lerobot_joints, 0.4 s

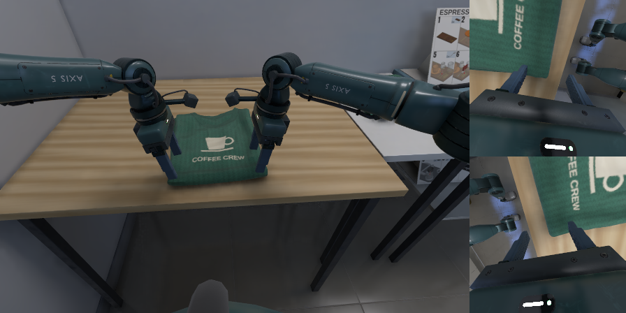R joints 87 28 -88 78 -84 84 -41, 530 -100 84, -4 18 -98, 100 1 -4, 78. L joints 105 25 -117 79 -61 68 -46, 525 100 86, -6 -19 -98, -100 1 6, 78. Torso joints 349. Base. Head -5 42. Camera 111 -8 463, 74 -7 -67, -9 -100 0
{"right_j1.pos": 86.9, "right_j2.pos": 27.7, "right_j3.pos": -88.0, "right_j4.pos": 78.2, "right_j5.pos": -84.3, "right_j6.pos": 83.8, "right_j7.pos": -40.6, "right_grip.pos": 71, "left_j1.pos": 104.8, "left_j2.pos": 24.6, "left_j3.pos": -116.7, "left_j4.pos": 78.6, "left_j5.pos": -61.4, "left_j6.pos": 68.1, "left_j7.pos": -45.9, "left_grip.pos": 71, "t1.pos": 348.7, "forward.pos": 0.0, "left.pos": 0.0, "turn_left.pos": 0.0, "pan.pos": -5.1, "tilt.pos": 42.0}

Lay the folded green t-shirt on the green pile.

{"right_j1.pos": 87.0, "right_j2.pos": 27.8, "right_j3.pos": -88.0, "right_j4.pos": 78.3, "right_j5.pos": -84.3, "right_j6.pos": 83.8, "right_j7.pos": -40.5, "right_grip.pos": 71, "left_j1.pos": 104.9, "left_j2.pos": 24.7, "left_j3.pos": -116.7, "left_j4.pos": 78.7, "left_j5.pos": -61.4, "left_j6.pos": 68.1, "left_j7.pos": -45.8, "left_grip.pos": 71, "t1.pos": 348.7, "forward.pos": -6.2, "left.pos": 0.0, "turn_left.pos": 0.0, "pan.pos": -5.1, "tilt.pos": 42.0}
